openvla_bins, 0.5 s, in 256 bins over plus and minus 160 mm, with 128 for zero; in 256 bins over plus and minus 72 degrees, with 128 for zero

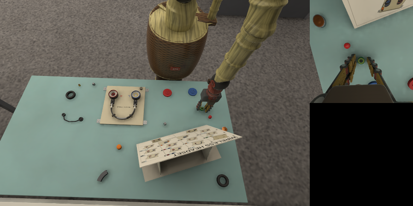R 289 30 969, -2 47 88, -100 -3 -1, 39. Base. Camera 887, 2 -47 -88

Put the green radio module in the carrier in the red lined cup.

128 128 128 128 128 128 0 128 128 128
